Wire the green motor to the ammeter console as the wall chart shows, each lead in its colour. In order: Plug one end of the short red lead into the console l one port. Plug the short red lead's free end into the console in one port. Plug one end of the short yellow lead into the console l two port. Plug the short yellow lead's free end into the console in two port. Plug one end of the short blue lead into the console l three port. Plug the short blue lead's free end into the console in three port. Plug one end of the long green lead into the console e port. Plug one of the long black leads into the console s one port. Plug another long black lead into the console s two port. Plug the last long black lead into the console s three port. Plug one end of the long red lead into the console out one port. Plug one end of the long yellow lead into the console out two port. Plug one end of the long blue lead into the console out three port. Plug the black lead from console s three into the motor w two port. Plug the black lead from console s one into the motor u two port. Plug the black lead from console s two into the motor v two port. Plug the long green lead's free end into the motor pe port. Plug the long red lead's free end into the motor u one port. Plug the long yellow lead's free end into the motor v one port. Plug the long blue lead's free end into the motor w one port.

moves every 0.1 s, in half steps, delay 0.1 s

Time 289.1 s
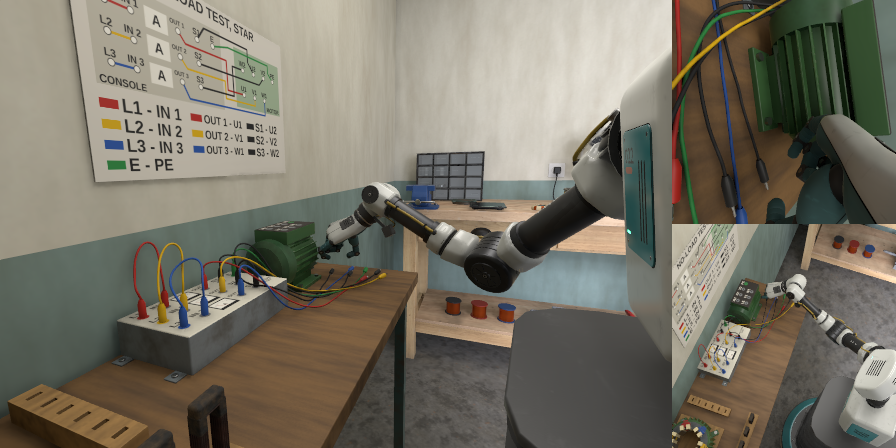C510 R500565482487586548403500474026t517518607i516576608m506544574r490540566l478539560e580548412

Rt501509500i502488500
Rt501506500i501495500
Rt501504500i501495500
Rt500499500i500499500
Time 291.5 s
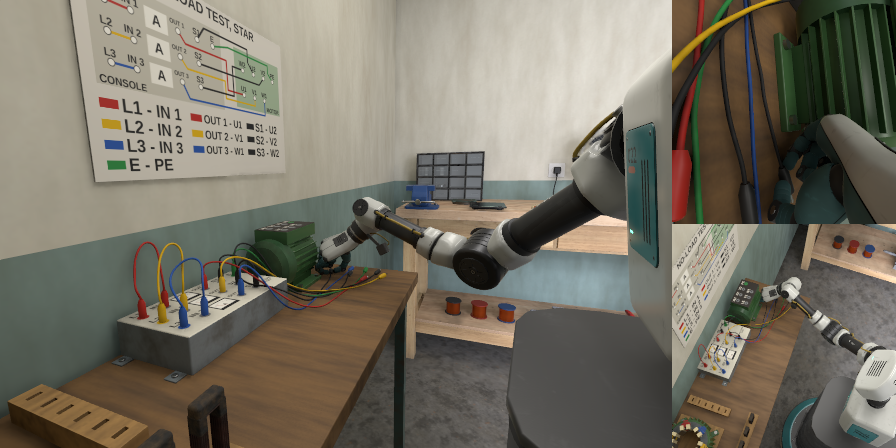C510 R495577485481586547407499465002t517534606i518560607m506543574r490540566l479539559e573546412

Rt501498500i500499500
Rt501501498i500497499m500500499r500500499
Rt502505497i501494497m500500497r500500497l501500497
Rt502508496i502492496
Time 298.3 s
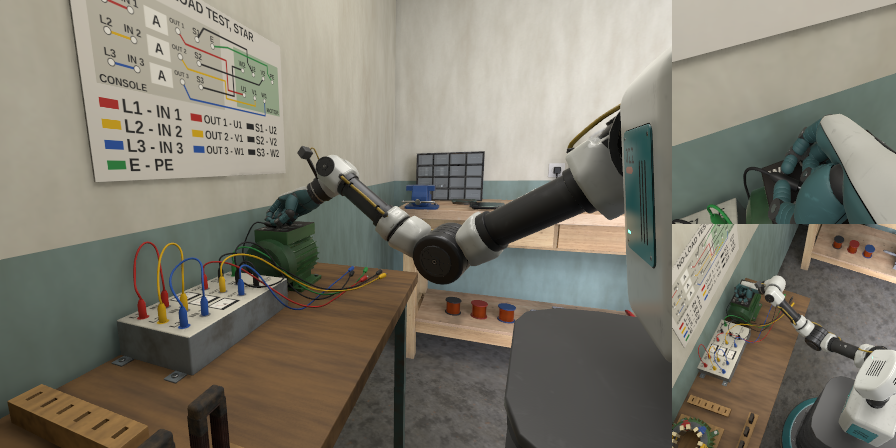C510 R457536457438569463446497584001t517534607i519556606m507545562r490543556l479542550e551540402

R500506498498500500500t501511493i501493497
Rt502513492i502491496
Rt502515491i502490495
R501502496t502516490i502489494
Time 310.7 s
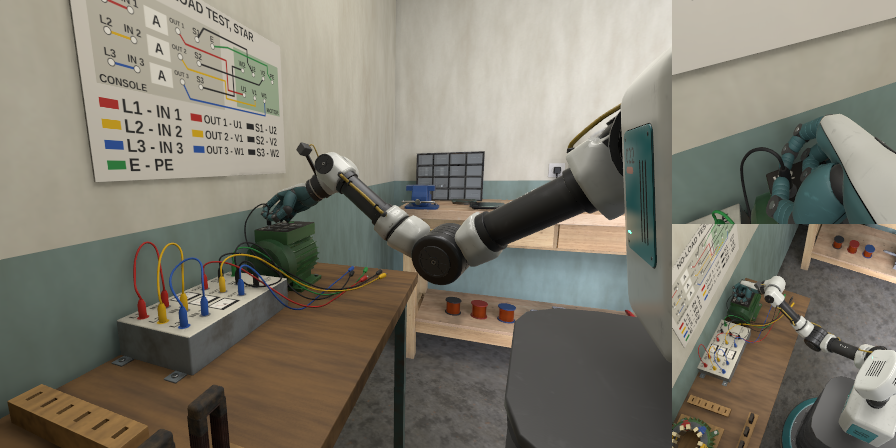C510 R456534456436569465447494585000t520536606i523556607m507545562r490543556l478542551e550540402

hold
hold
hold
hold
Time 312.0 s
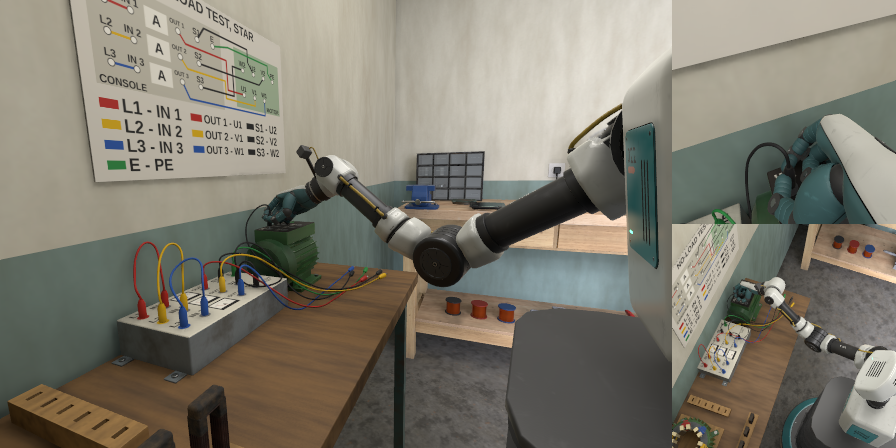C510 R456535456436568465447493584000t519538604i519556607m507545562r490543556l478542551e551541401

R500502494
R500504494
R501506496
R501510496t502517492
R503514497
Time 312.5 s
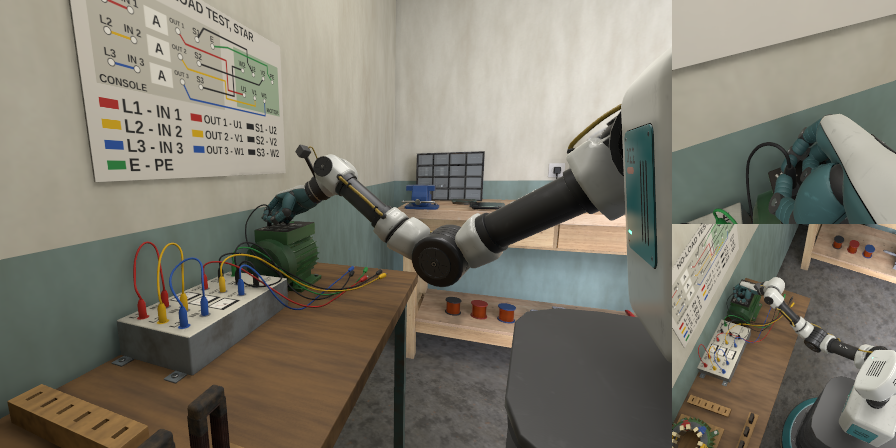C510 R456535456436569465447494585000t519539604i519556607m507545562r490543556l478542551e550541401

R503516497
R503518497
hold
hold
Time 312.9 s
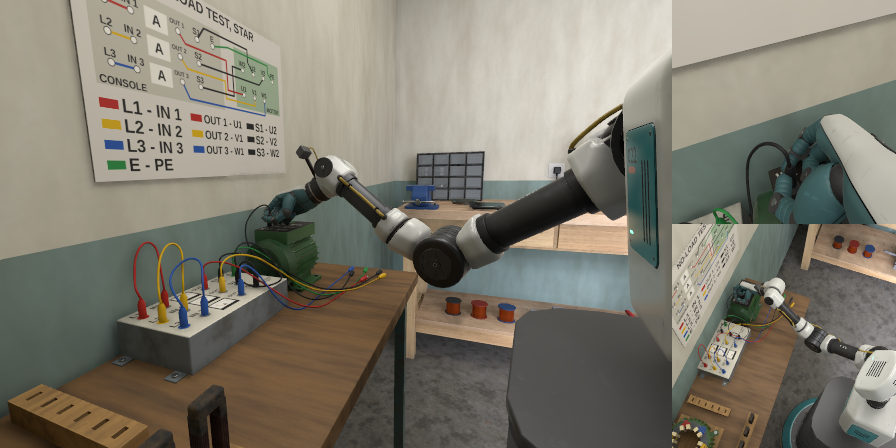C510 R456535455436568465447493585000t519539604i519556606m507545562r490543556l478542551e550541401

hold
R502510499t500508497i502489494
R502504499t500499500i500499500
R502498499t500498500i499502500
R501492496t500498500i498503500
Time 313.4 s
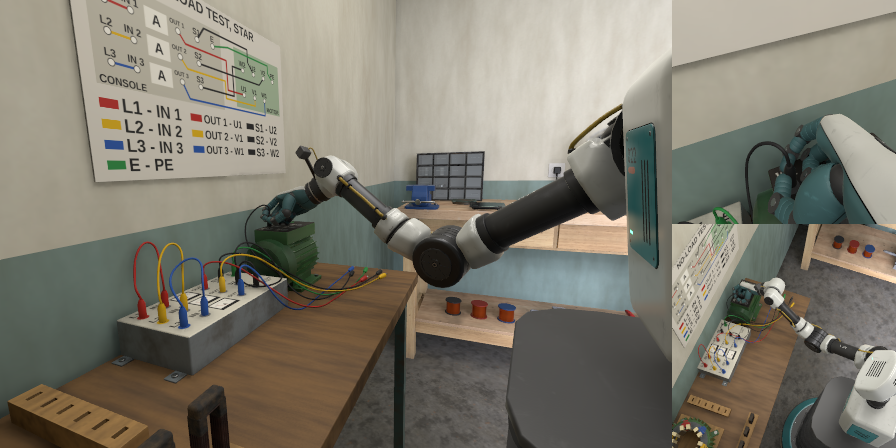C510 R456535456436569465447494585000t519537604i520557607m507545562r490543556l478542551e550541401

R503486497
R504476499
R506470501t500499500i500499499
R504472501t499502501i500497499m499499512r500497510l501497508
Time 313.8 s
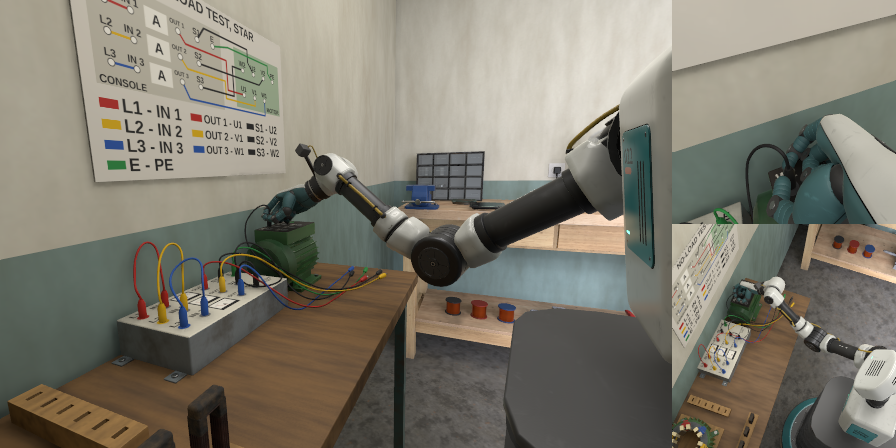C510 R456533456437569465447494585001t519536604i519560607m507545562r490543556l478542551e550541401

R502480499t499510497i501491496m500499509r500497508l501498506
R500488498t501516493i503487493m500500504r500499503l500499503
R500492498t499497502i500501502m500500504r500500504l500500503
Rt500505497i501493497m500500502r500500502l500500501
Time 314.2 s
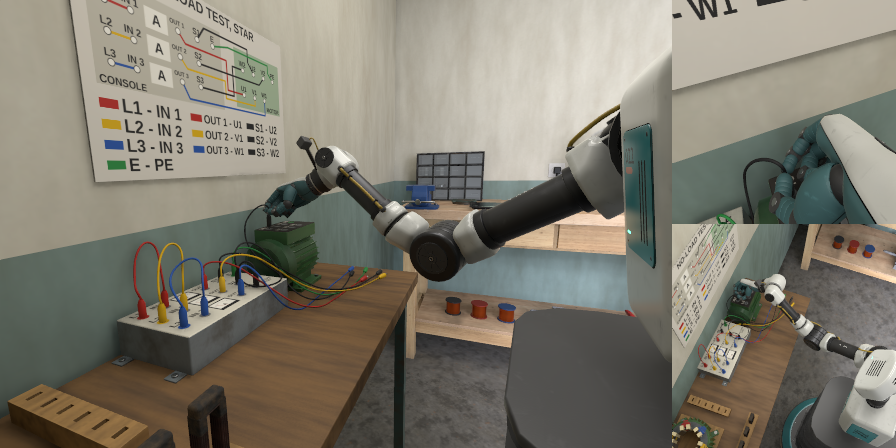C510 R456530456437569465447494585000t519540604i519555605m507544571r490541563l479540557e550539402

Rt501515491i503485491m500500499r500500499l501500499
R501498496t503522485i505480485m500500497
R503500497t503518489i504483489m500500497
R503504497t502514492i503486492m500500497r500500497l501501498
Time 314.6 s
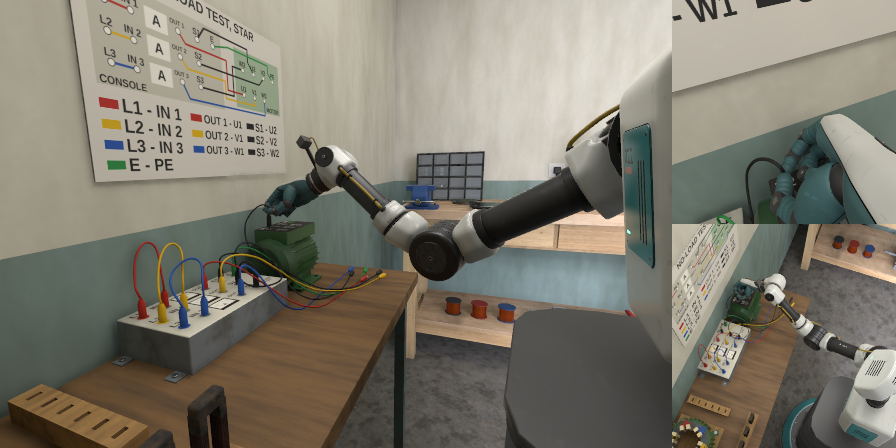C510 R456530456436569465447494585000t518541604i519554606m507544570r490541562l479540556e549539402

R502512499t502515491m500500497l500500498
R501522496t503518489i504483489m500500497r500500497l500500498
R501530496t503521486i504481486m500500497r500501497l500500498
R499538496t503523484i505479484m500500497l500501498
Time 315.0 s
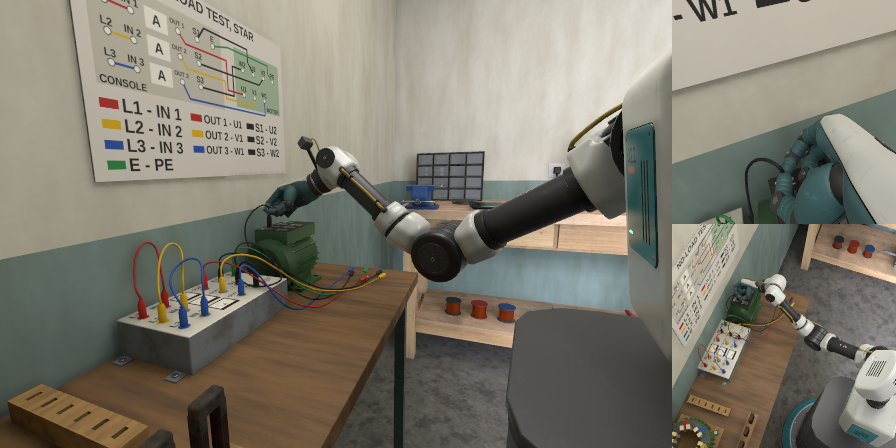C510 R457530456436568465447493585000t518541605i519553606m507544567r490540560l479540554e550539402

R498544500t503524483i505478483r500501498l500501498
R498548501m500501498r500501498
R502546500t503523483l500501499
R504550501r499501499
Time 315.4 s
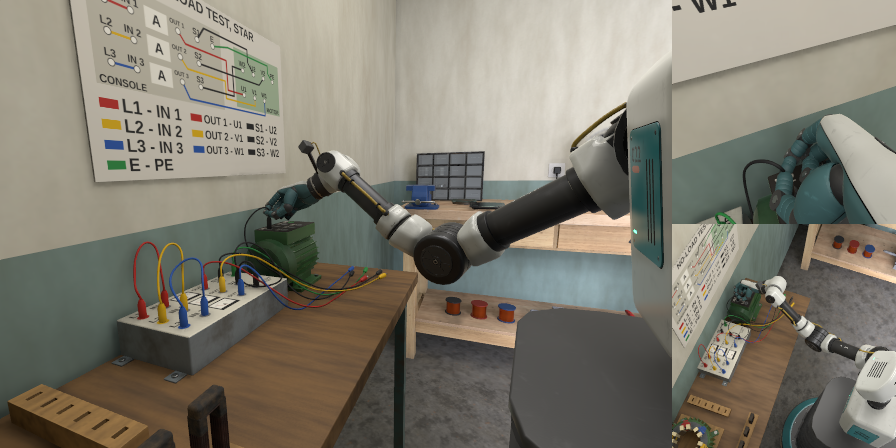C510 R457532456435568466447492584000t519541604i520553605m507544564r490542557l478541551e551540402

R504550499t503523484
hold
R502550499r500501500
hold
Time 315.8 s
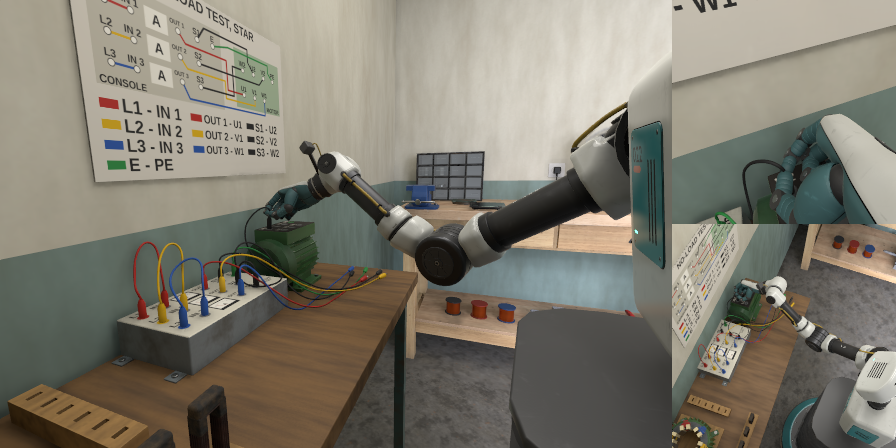C510 R457532456434567466447491584000t519542603i520553605m507545563r490542556l478542551e551541402

hold
R500540498t503520487i504480487
R502530500t500509495i501491495m500499505r500498504l500499501
R503514503t499495501i499505501m500501507r500497508l500499504
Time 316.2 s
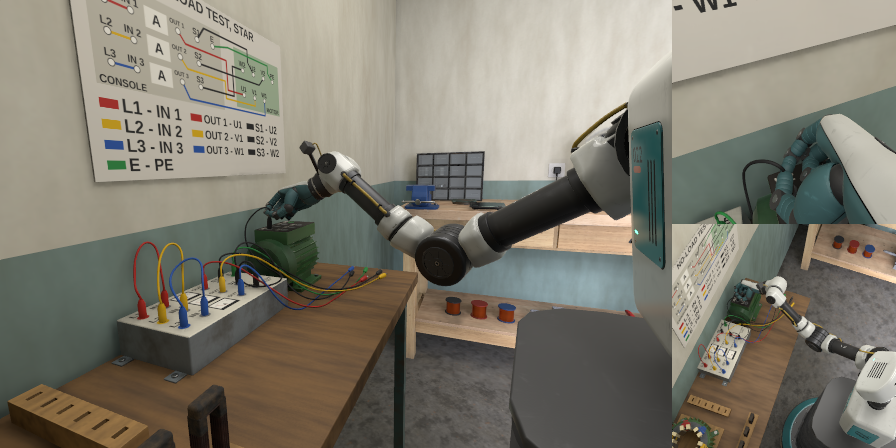C510 R457532456435568466447491584000t519542603i520553605m507545563r490543556l478542551e551541402

R509500506t498489504i498510502m500499510r500498506l501498505
R517492508t497488505i496511503
R526486511t496488505r500500502
R529474509502498499500t499496501i499502501r500500502l500500502
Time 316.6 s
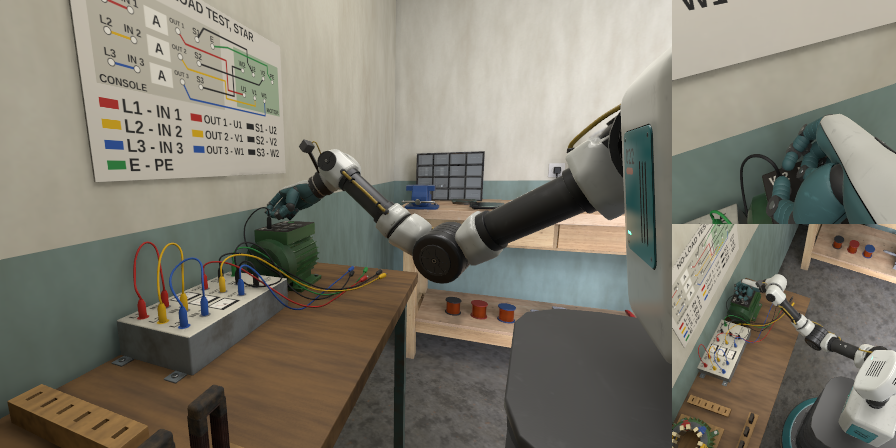C510 R458532458437569465447495585004t518533606i518562607m507543573r490540563l479540556e552540403

R533470508507496498500t500500499i500499500r500500502
R539476510512492493500t500502498r500500502l500500502
R544488513519488488500t500502499l500500502
R550498514525484483500
